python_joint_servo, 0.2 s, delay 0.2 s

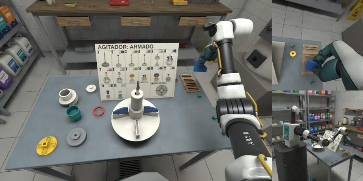R joints 53 43 75 34 -101 29, 552 -538 185, -11 31 -95, 76 -58 -28, 0, tips 15 38 123, 24 52 125, 7 53 125, -10 43 56, -22 42 51. Torso joints 235. Base. Head -18 42. Camera 137 -34 607, 61 -22 -76, -31 -95 4
arm.servo_j([0.929, 0.752, 1.305, 0.586, -1.756, 0.507])
arm.gripper.move(0.000)
arm.move_thumb(0.015, 0.038, 0.123)
arm.move_index(0.024, 0.052, 0.125)
arm.move_middle(0.007, 0.053, 0.125)
arm.move_ring(-0.010, 0.043, 0.056)
arm.move_little(-0.022, 0.042, 0.051)
torso.move(0.235)
base.move(0.000, 0.000, 0.000)
head.move(-0.313, 0.734)

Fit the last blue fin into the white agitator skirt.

arm.servo_j([0.928, 0.752, 1.306, 0.586, -1.755, 0.508])
arm.move_thumb(0.021, 0.076, 0.101)
arm.move_index(0.019, 0.031, 0.114)
arm.move_middle(0.005, 0.033, 0.112)
base.move(-0.020, 0.090, -0.077)
